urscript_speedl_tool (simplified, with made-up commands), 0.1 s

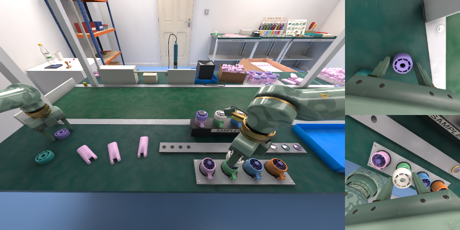R 211 358 190, 0 100 -1, 76 1 65, 50. L -539 436 357, 1 100 0, 51 0 86, 66. Base. Head 0 42. Camera 456, 0 67 74, 100 0 0

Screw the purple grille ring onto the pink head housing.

right: speedl(in_tool([0.000, 0.000, 0.000, 0.00, 0.00, 0.00]), a=5)
right: rq_move(152)
left: speedl(in_tool([-0.009, 0.001, 0.000, 0.00, 0.00, 0.00]), a=5)
left: rq_move(115)
set_base([0.000, 0.000, 0.00])
set_head([0.00, 0.00])
